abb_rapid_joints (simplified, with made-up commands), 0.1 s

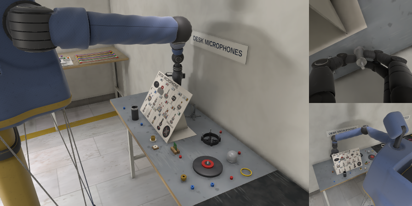R joints 85 7 -109 64 -65 3 97, 910 60 100, 5 6 -100, 63 77 8, 13, tips 0 -20 158, 15 15 160, -15 16 161. Torso joints 866. Base. Camera -54 -1106 797, 49 74 -45, 82 -56 -3
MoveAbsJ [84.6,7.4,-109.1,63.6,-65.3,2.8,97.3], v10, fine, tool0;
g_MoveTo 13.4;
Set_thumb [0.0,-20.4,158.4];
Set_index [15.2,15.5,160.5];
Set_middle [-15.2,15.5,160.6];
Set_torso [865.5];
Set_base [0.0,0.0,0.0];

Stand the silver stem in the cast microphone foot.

MoveAbsJ [87.5,12.1,-111.5,68.7,-64.1,6.4,80.3], v300, fine, tool0;
g_MoveTo 0.0;
Set_thumb [0.0,-11.8,154.2];
Set_index [15.2,8.4,157.1];
Set_middle [-15.2,7.6,157.0];
Set_base [0.0,0.1,0.0];
